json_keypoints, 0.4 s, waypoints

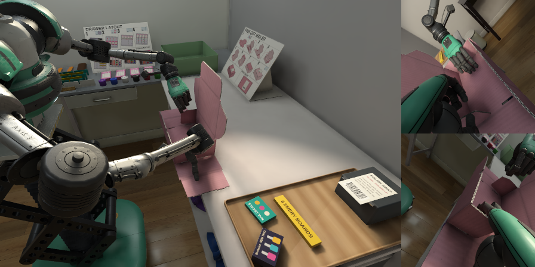R 476 -128 776, 2 2 -100, 0 100 2, 96, tips 15 -37 105, 21 129 107, 4 131 107, -12 131 105, -31 125 83. L 497 116 857, 21 -6 -98, -1 100 -7, 13, tips 17 -28 106, 18 -67 108, 6 -45 81, -10 -40 69, -21 -39 59. Base. Camera 364 -720 1346, 20 78 -59, 96 -27 -3
{"right": {"points": [473.2, -130.3, 896.0, 476.2, -185.5, 774.7, 475.6, -69.5, 777.4], "thumb": [15.3, -37.4, 104.8], "index": [21.4, 129.4, 107.2], "middle": [4.0, 131.3, 107.3], "ring": [-12.4, 130.6, 104.6], "little": [-30.8, 125.2, 83.1]}, "left": {"points": [472.4, 123.2, 973.9, 497.2, 132.2, 855.7, 497.6, 99.2, 857.9], "thumb": [17.5, -27.8, 106.4], "index": [17.8, -66.7, 108.1], "middle": [5.9, -44.9, 80.6], "ring": [-10.0, -39.9, 68.7], "little": [-21.2, -39.1, 59.3]}, "base": [0.0, 0.0, 0.000]}

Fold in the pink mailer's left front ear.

{"right": {"points": [472.9, -132.8, 877.9, 474.2, -189.9, 757.5, 472.6, -73.9, 758.3], "thumb": [10.3, -31.8, 109.5], "index": [20.7, 129.3, 107.5], "middle": [4.8, 114.0, 115.1], "ring": [-12.5, 130.5, 104.2], "little": [-30.6, 124.8, 83.3]}, "left": {"points": [439.3, 157.0, 995.3, 450.2, 162.5, 874.8, 459.2, 130.8, 878.7], "thumb": [17.6, -27.4, 106.3], "index": [17.7, -66.8, 108.1], "middle": [5.9, -44.4, 75.9], "ring": [-10.0, -39.9, 66.3], "little": [-20.8, -38.9, 58.9]}, "base": [-0.1, 0.0, 0.000]}
